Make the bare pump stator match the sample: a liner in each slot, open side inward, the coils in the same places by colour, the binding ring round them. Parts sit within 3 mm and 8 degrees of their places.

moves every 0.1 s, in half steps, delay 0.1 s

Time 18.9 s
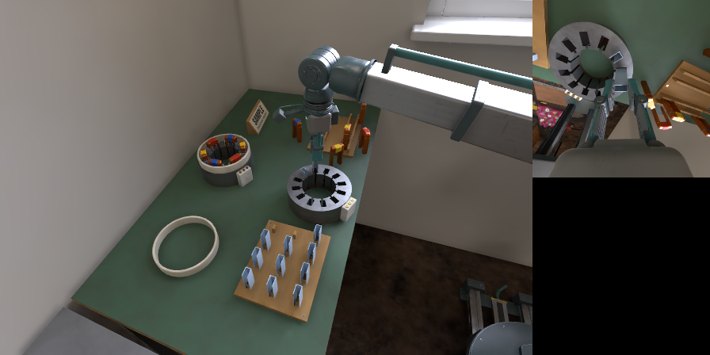C545 R522627394500600500495500600020e543572381

R500540500
R500548500
R500552500
R500546500
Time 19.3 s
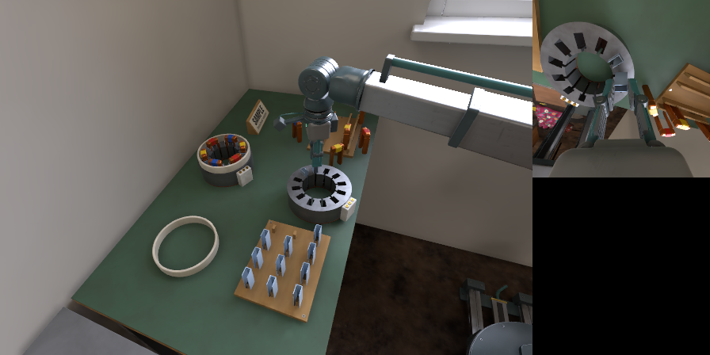C545 R522633394500600500495500600020e543577381

R500534500
R500520500
hold
hold
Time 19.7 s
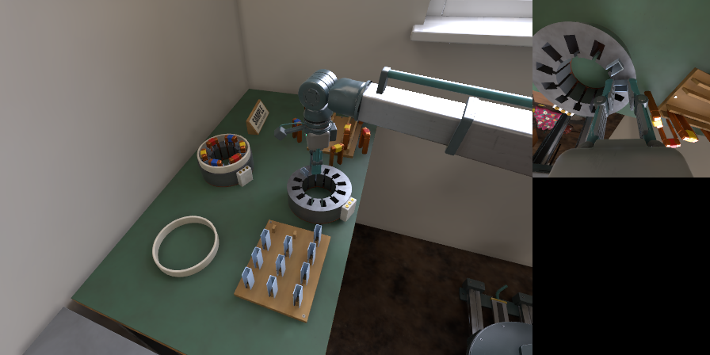C545 R522639394500600500495500600020e543583381

hold
hold
R500502500500500500511
hold
hold
